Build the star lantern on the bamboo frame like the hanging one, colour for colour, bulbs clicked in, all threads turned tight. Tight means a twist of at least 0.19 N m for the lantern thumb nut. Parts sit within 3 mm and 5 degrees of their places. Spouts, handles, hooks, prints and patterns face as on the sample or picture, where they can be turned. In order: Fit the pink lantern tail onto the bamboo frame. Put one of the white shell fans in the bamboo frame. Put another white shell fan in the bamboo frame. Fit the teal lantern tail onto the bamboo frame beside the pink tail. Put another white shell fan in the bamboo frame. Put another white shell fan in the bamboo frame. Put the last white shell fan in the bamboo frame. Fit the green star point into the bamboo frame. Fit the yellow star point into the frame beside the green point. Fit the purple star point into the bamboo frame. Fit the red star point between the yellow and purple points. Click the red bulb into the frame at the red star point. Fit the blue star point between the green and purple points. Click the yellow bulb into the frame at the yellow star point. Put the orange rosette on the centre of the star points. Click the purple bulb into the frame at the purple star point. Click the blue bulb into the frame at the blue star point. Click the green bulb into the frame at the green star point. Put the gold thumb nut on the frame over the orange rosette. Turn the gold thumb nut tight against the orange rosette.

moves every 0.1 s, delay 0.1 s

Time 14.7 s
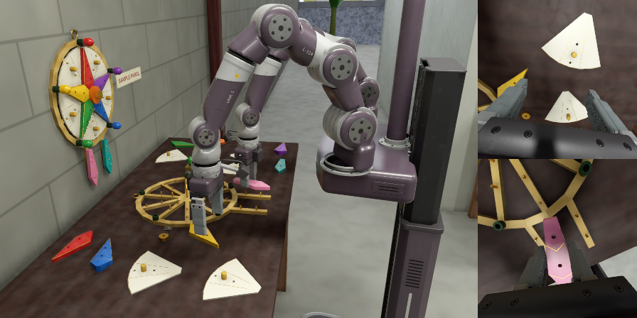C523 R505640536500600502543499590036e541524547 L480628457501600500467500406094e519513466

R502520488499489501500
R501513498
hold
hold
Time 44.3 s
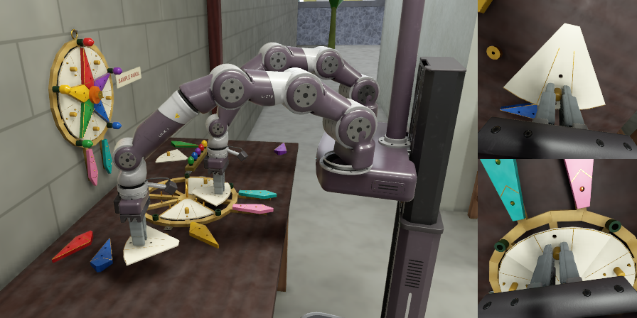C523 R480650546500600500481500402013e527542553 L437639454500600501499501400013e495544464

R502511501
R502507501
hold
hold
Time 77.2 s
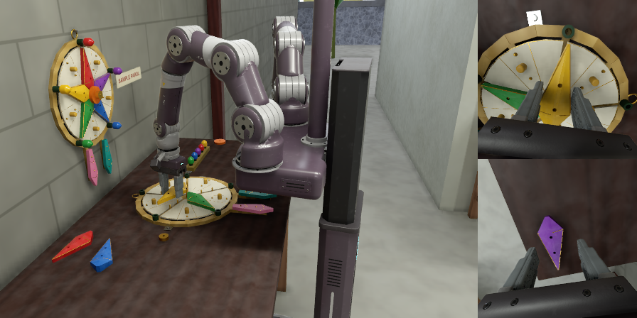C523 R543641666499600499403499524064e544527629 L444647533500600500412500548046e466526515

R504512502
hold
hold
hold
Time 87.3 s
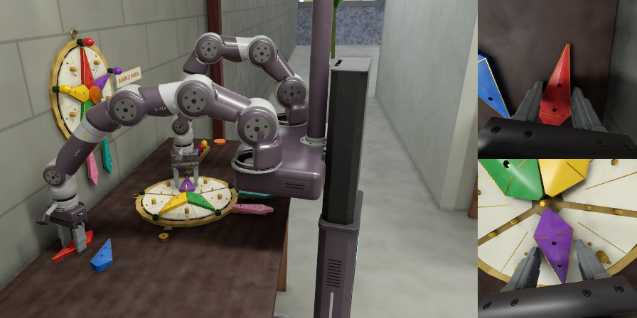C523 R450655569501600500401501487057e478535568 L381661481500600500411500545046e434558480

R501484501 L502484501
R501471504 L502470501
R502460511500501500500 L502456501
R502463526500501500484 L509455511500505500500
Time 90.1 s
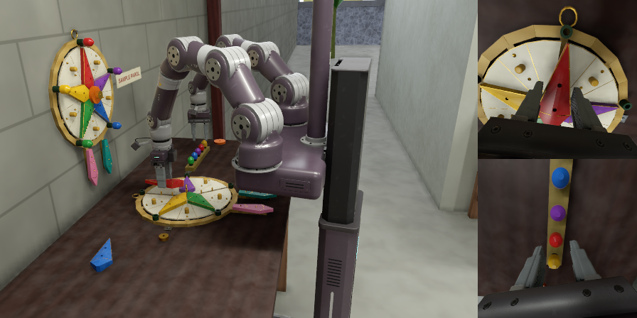C523 R455641659500600500400500493041e492540619 L434647554500600500519500598046e464534525

L500499498
hold
hold
R502507498 L502506498
R503515497 L503513498
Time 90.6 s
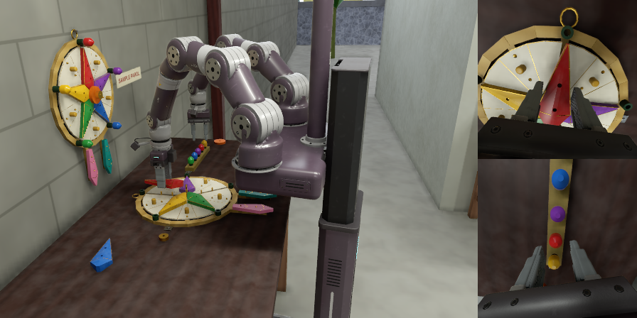C523 R455641658500600500400500493041e492540619 L434647554500600500519500598046e464534524

R503519498 L502516498
R502520499500500500500 L501515499
R501519499 L501514499
R501515498500500500500 L501512498
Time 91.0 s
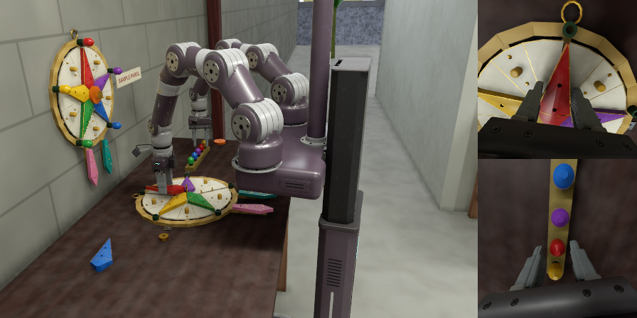C523 R456649658500600500400500493041e491545620 L434653553500600500519500598046e463538526

R501508498 L501506498
hold
L501500499
R501498499500500500477
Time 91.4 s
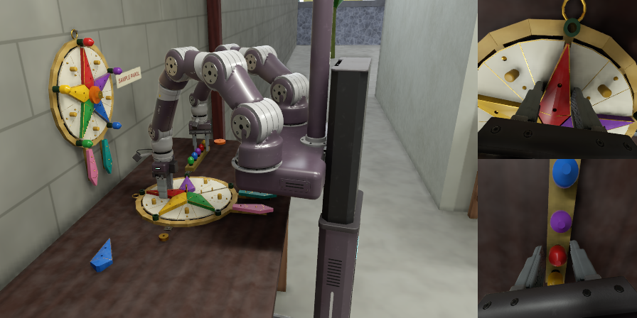C523 R456654658500600500400500493041e490548621 L434657553500600500519500598046e462541527

hold
R500499499
hold
hold
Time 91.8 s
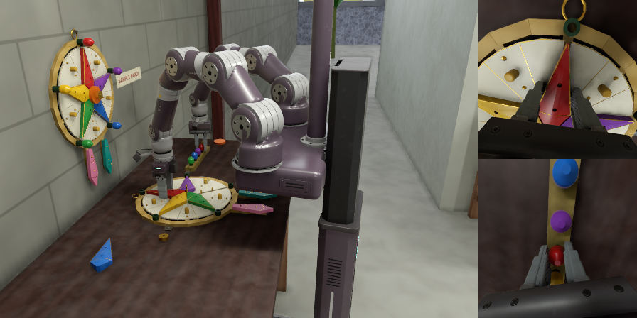C523 R456654658500600500400500493024e490549621 L434657553500600500519500598046e462541527

R501499499500500500493
hold
R501499499500500500504
hold
hold
hold
hold
L500500499500500500512
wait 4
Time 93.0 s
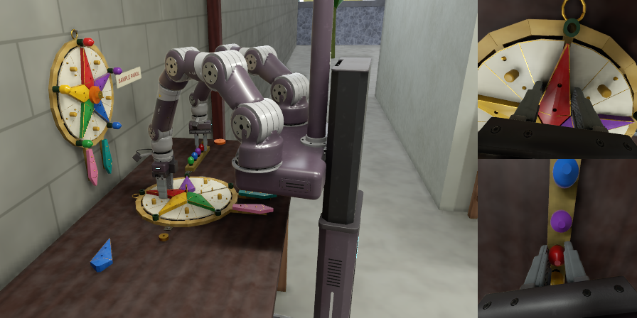C523 R456654658500600499400500493024e490549621 L434657553500600500519500598058e462541527

hold
R500493499 L501493499
R500483499 L501483499
R500469497 L500470495500498500500
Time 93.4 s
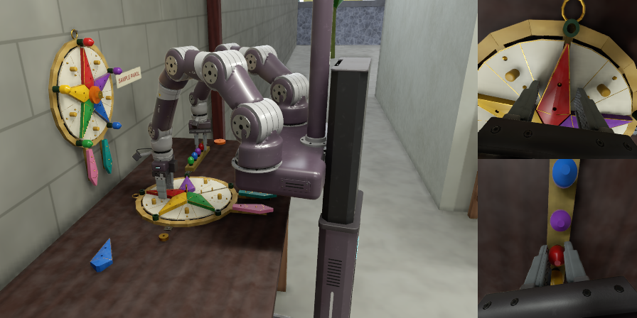C523 R456652658500600499400500493024e491548621 L434655553500600500519500598058e462540526

R499455494 L497458487500493500500
R493456481500498500500 L492461472500483500506
R485472461500496500500 L486479452500471499500
R478487446500495499500 L482495440500463499500
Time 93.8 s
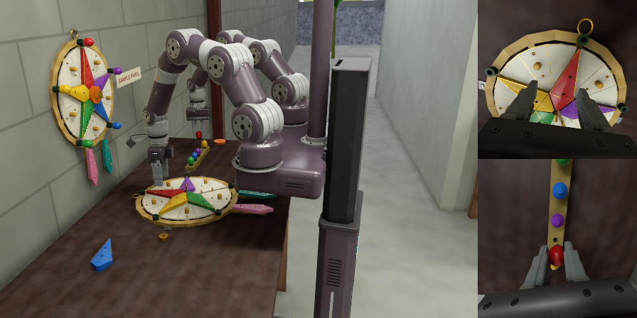C523 R454636653500600500400500491024e492536616 L432640546499600500501500600064e464528520

R475496442499494499500 L480500437500461500500
R475499441499494500500 L480500437499460500500
R478500441499494501500 L482500438499460500500
R477500441499494501500 L482501437499460500500
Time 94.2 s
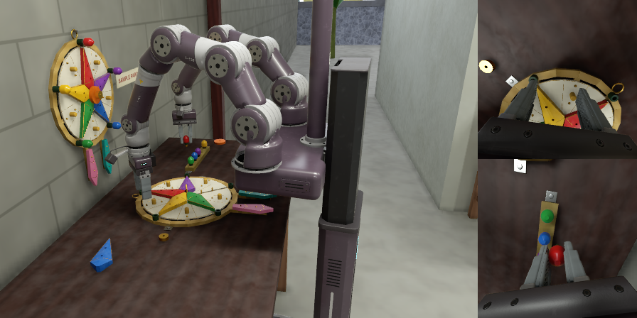C523 R442635628501600500402501483024e486531603 L422640519500600501446500584064e459525505

R477500441499494500500 L482500437499461500500
R476500441499494500500 L481500437499461500500
R475500441499494500500 L480500436499460500500
R476501442499494501500 L482503439499462500500
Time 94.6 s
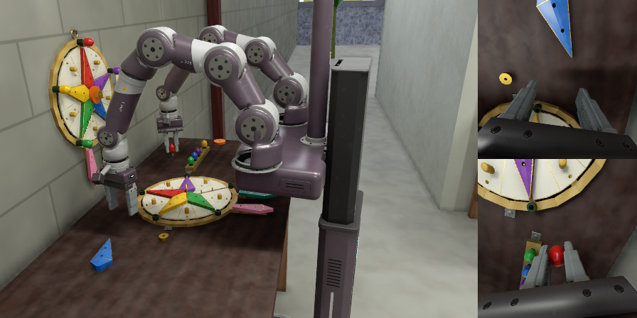C523 R431635604501600500403501474024e480530589 L413640493500600501408500540064e453525489

R476500441499493501500 L483506441499463501500
R477500441499494500500 L487512454499471501500
R476500441499494500500 L493519473499483500500
R476504443499494501500 L498518490499493500500
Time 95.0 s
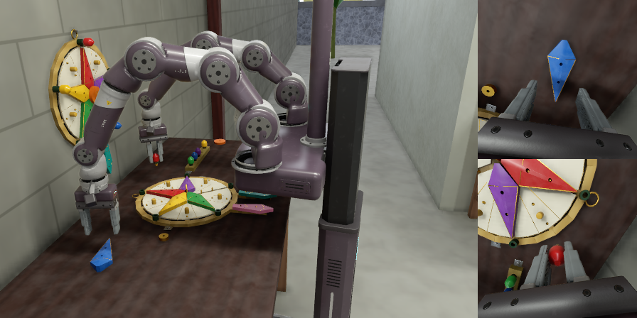C523 R420635579501600500406501465024e474534575 L406644472500600501400500494064e448530475

R478510447499494501500 L500509498
R485516460499496501500
R493520479499498501500
R498518493
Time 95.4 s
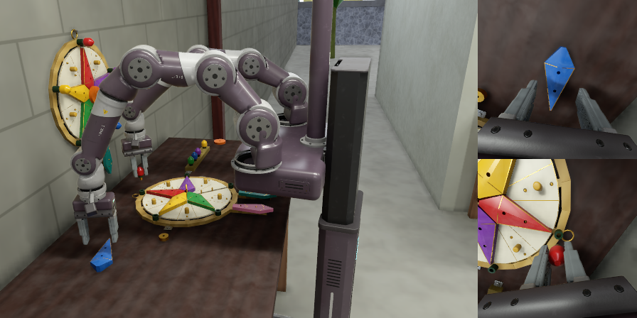C523 R411640560501600500409501459024e469543563 L406648470500600500400500491064e446534474

hold
hold
R501499501
hold
hold
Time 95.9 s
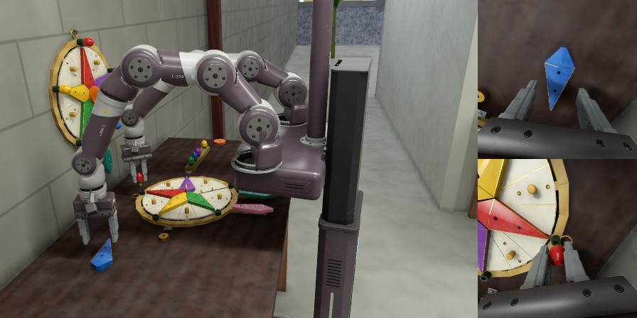C523 R411644559500600499409500458024e468547562 L406648470500600500400500491064e446534474

hold
R502499502 L502498502
hold
R502499502
hold
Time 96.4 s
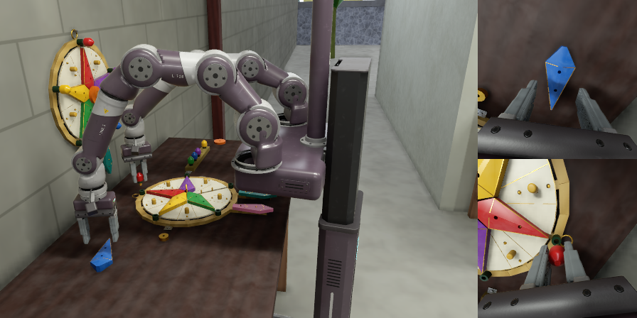C523 R411644559500600499409500458024e468547563 L406648471500600500400500491064e446534474

hold
R502505500 L501507500
R503511500 L501516500
R502513500 L501520501
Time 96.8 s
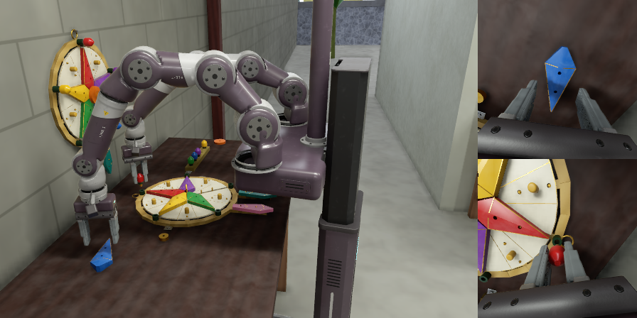C523 R411646559501600499409500458024e468548563 L406651471500600500400500491064e446535474

R501512500501500501500 L501520501
R502511501 L501518501
R503509501 L502515500
R502505501 L502508500
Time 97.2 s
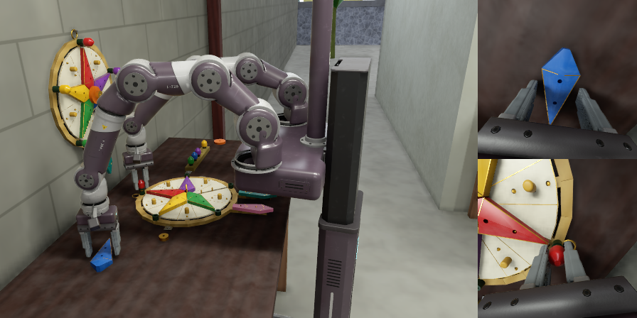C523 R411651559500600500409500458024e467551562 L406659471500600500400500491064e443542474

hold
hold
L500498501500500500478
hold
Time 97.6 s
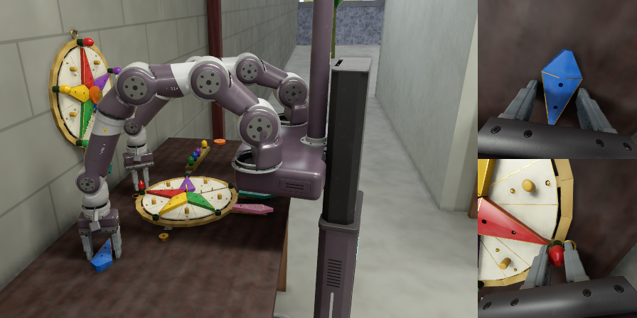C523 R411651559500600500409500458024e467552562 L406661471500600500400500491063e442544474

L501499501
hold
hold
L501499500500500500495
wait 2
L501499501
R502503500
R502507500
R502511500
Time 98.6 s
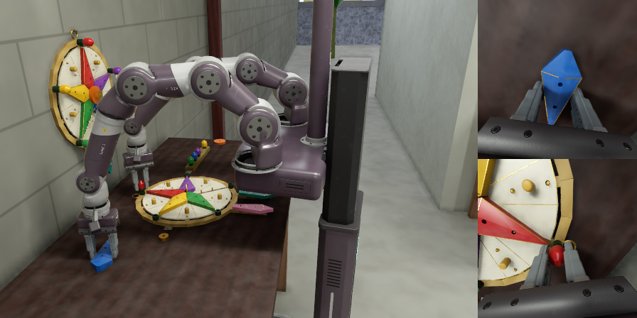C523 R411651559500600500409500458024e467552562 L406661471500600500400500491047e442544474

R502515501
R502519501
R503521501
R503520501
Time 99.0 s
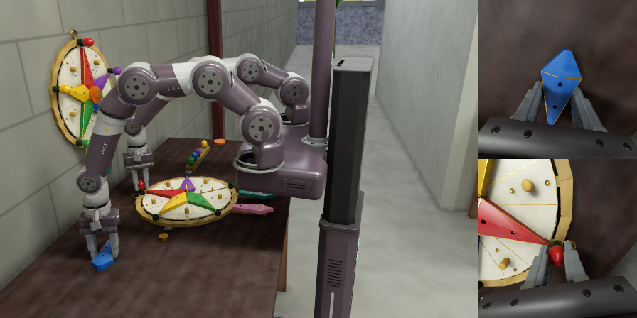C523 R411651559499600501409500458024e466553562 L407660471500600500400500491047e442544474

R502512501
R502505501
R502503501
hold
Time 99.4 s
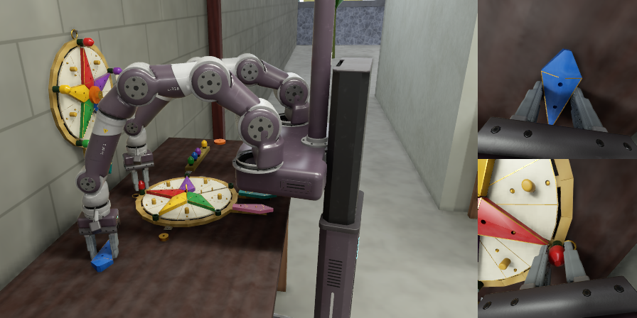C523 R411651559500600500409500458024e466553562 L406661471500600500400500491047e442544474

hold
R502500500
R502498500
hold
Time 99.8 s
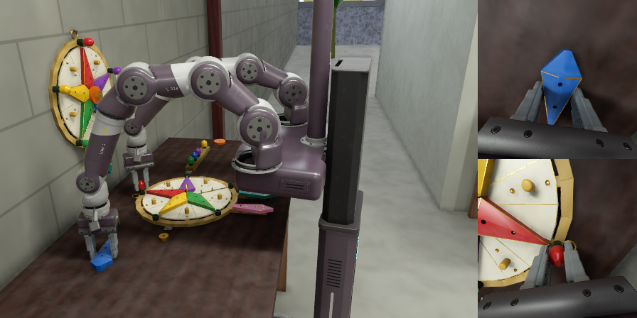C523 R411651559500600500409500458024e467552562 L406661471500600500400500491047e442544474

R502497500
hold
hold
R502497500500500499514
hold
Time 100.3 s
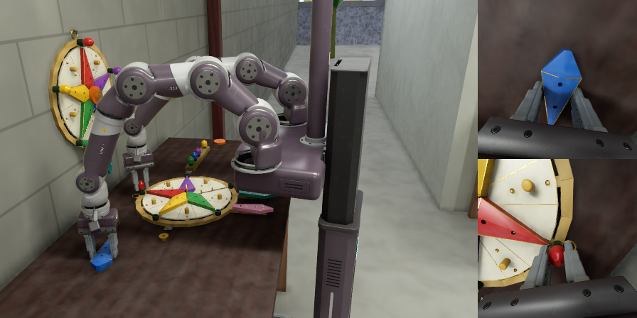C523 R411651559500600500409500458027e467552562 L406661471500600500400500491047e442543474

hold
hold
R501495502 L501494501
R501485501 L501484501
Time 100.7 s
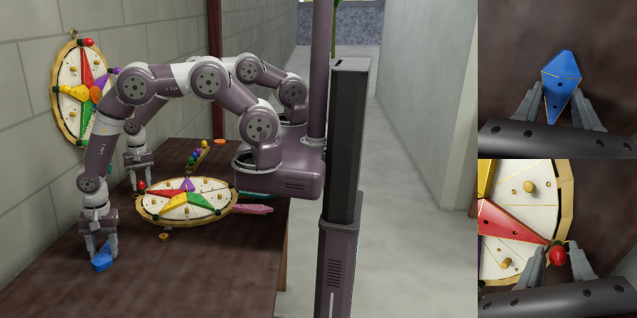C523 R411651559501600500409501458038e467552562 L406661471500600500400500491047e442543474

R504475508 L502469501
R510469522 L502453502500501500500
R516474538499501500503 L510454513500505500500
R521487550 L522468531500512500500
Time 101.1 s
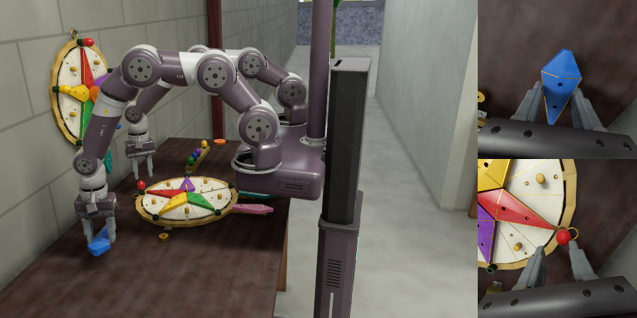C523 R414640565500600500409500458041e469543565 L406646471499600500400499492047e446534474

R523499557500501500500 L531484545500517499500
R523502559501502500500 L535494550500519499500
R523501559 L536499551500520499500
R524501558501501500500 L538500551501521499500
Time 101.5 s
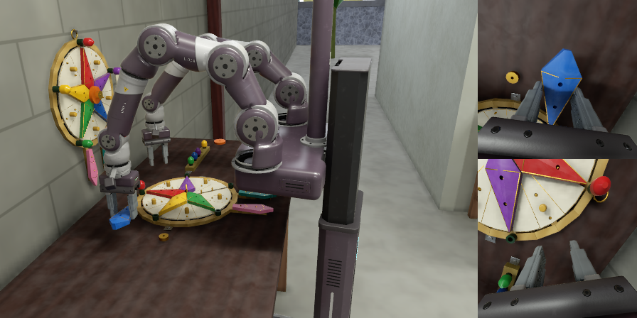C523 R424639589500600499408500461041e474536578 L420640490500600499401500517047e455523484

R524500559501502500500 L538500552501521500500
R524501559 L538500552501520500500
R523501559501501500500 L538500552501520499500
R523502559501501500500 L537500553501521499500
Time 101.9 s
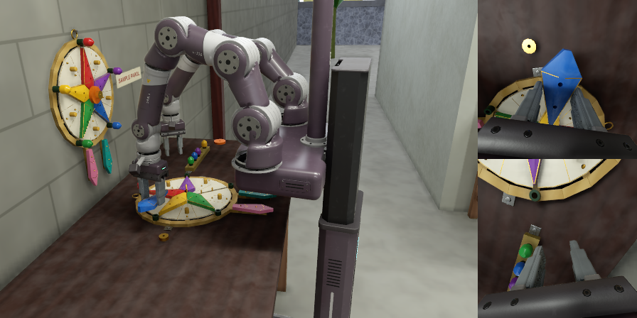C523 R435640614500600499407500462041e479534592 L436640511499600499411500546047e463520498

R523501558501502500500 L537500552501521499500
R523501558 L538501551501520499500
R523501559501501500500 L538501552501520499500
R523501559501502500500 L538500552501520499500
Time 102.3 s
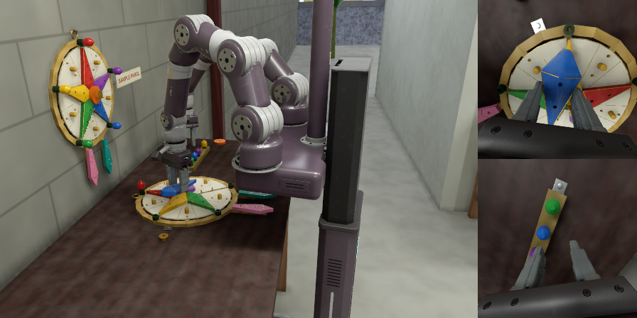C523 R445640639500600499407499465041e486536607 L452640533499600499429500571047e472519512

R523501557 L537501550501520499500
R523501556501501499500 L536504549501520499500
R519501548501501500500 L528509538502516499500
R513501535501501500500 L517516521502509499500
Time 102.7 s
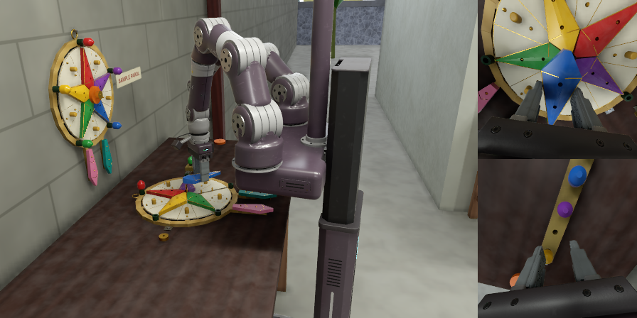C523 R456641664500600499406500467041e492542620 L467642554500600499453501588047e483522525

R508499520 L507515508
L502508501501501500500
R501498501 L501502499
hold
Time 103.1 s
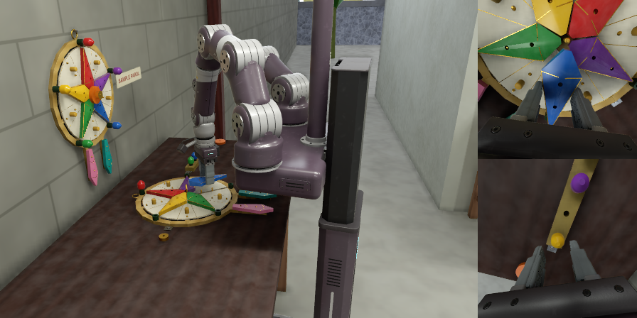C523 R459641671500600499405500467041e495546625 L470647558500600501457500590047e484527530

hold
R500499499
hold
R499499497 L500499498
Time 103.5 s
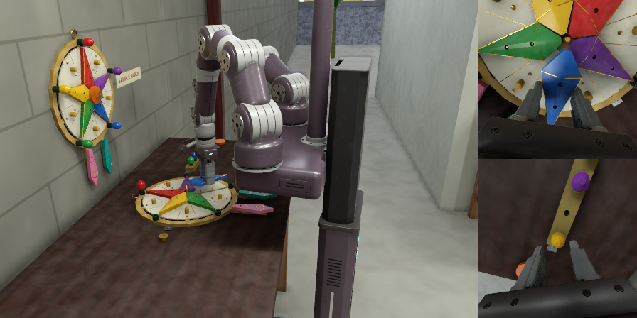C523 R459641671500600500405500467041e495546626 L470647558500600501457499590047e484527530

R499499496
L500499498
hold
hold
R501506499 L500507498499500500500
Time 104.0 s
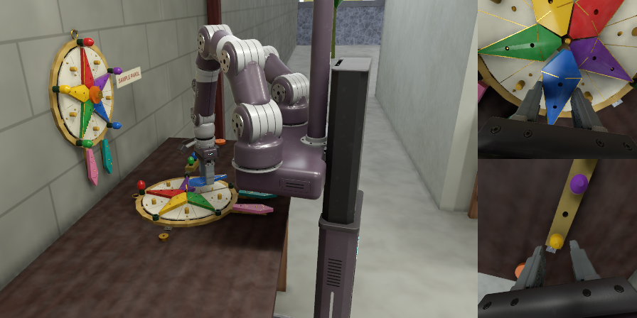C523 R458641671500600500405500467041e495546625 L470647558500600501457499590047e484527530

R502514499 L500514497499501499500
R502519499 L500516498
R501519499 L500514499500500500500
R501518498 L500513499
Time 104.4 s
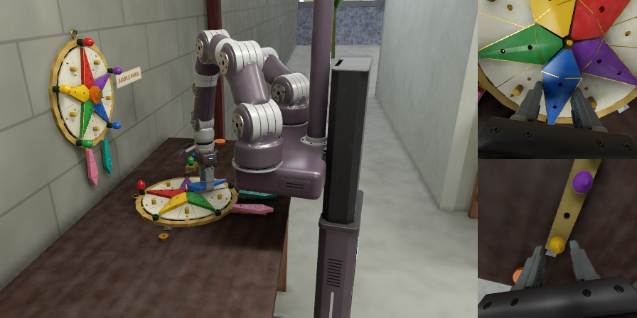C523 R459646671500600500405500467041e494550626 L470651557501600499458501591047e482531532

R501515498 L500512499
R501508498 L501507498
hold
R501499499
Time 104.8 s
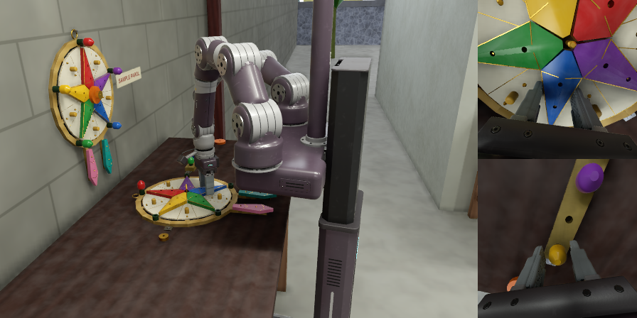C523 R459654671500600500405500467041e493555627 L470657558501600499458501591047e481535534

R501499499501500500477
hold
hold
hold
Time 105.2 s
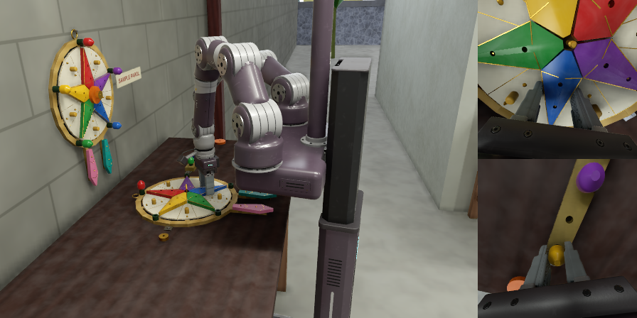C523 R459654671500600500406500467025e493555627 L470657558501600500458501591047e482535534

hold
R500499499500500501492
hold
R501499499500500500500
hold
L501500499500500500511
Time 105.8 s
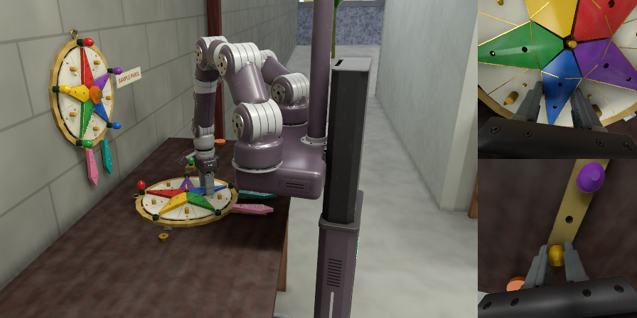C523 R459654671500600500405500467024e493555627 L470657558501600500458501591047e482535534

hold
hold
hold
R500497498 L500497499
R500489498 L500489499
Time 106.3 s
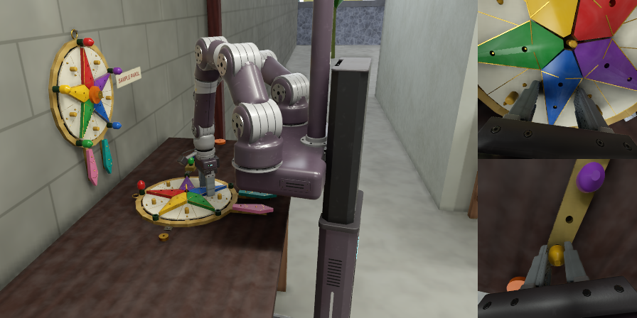C523 R459654671500600500405500467024e493555627 L470657558501600500458501591058e482535534

R501477498 L500479498
R501462496 L498466494
R499453491 L494459488500499500500
R496463471 L485469471500497500500
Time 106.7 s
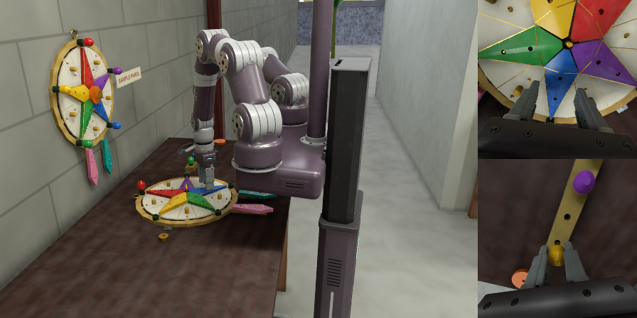C523 R459645670499600501405500467024e494547625 L469648557501600500458500591058e483528530

R494479451 L475486456500495500500
R492491440499499499500 L469497448499494500500
R491497438499498499500 L468500446499494500500
R492500439 L469500447499494501500
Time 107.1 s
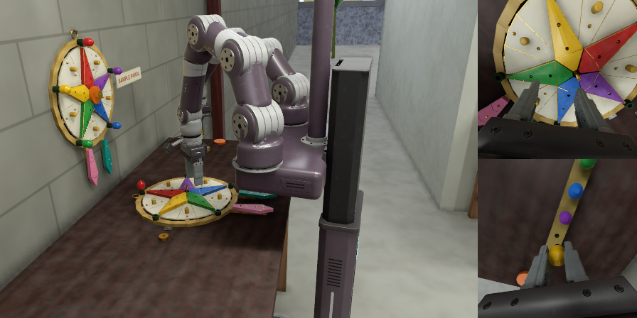C523 R455634653500600501406500467024e493533614 L459640541501600500452500588058e478520518

R493499439499499500500 L471501447499494501500
R493499438 L472501446499494501500
R492499437499499500500 L474500444499494501500
R492499438499498500500 L477500442499494501500
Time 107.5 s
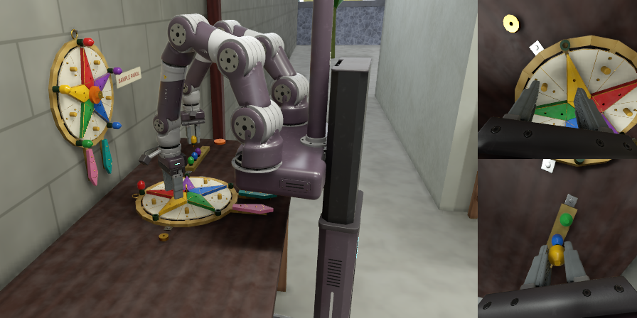C523 R451635627500600501406501465024e490526601 L446640519501600501445500583058e468519505

R492500438e490491468 L480500441499494501500e492501480
R492500438 L484500440499494501500
R492500439499499501500 L488500439499494501500
R492500438 L491501438499494501500
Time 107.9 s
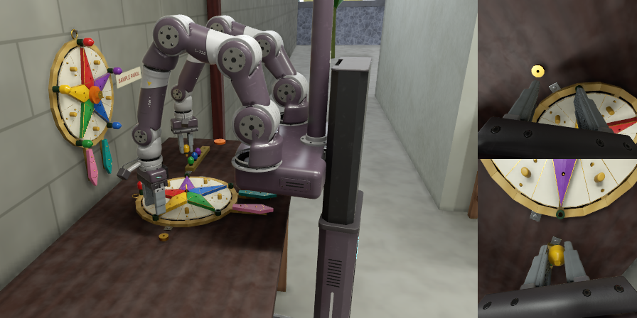C523 R447635604500600501407501464024e486522586 L437640499500600500438500579058e463519489

R492500439499498500500 L494500439499494500500
R492500439 L496500438499494500500
R492500439499499500500 L497499439498494500500
R492500438499499500500 L497499440498494500500
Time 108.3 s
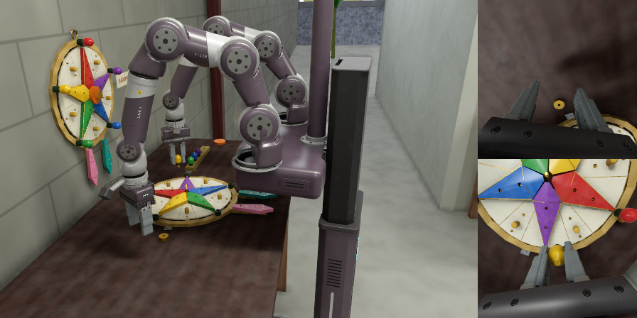C523 R441635574500600501408501462024e483522571 L432641470500600501431499572058e461520473

R492500439 L498500444499494500500
R492500440499499501500 L499500457499496500500
R492500439499498501500 L500499471498497500500
R492500439 L500499485
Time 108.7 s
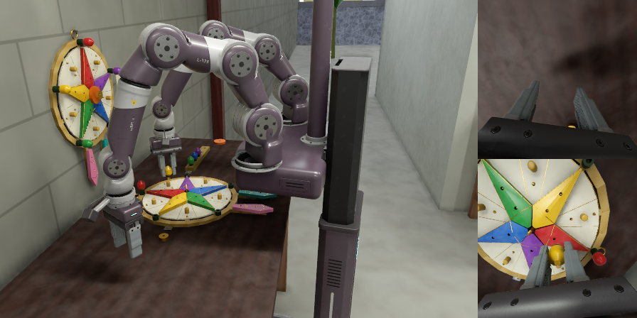C523 R437635548500600501408501460024e482525556 L430641447500600501426499567058e461522459

R492501440499499500500
R492506443499499500500
R493513451
R496519469
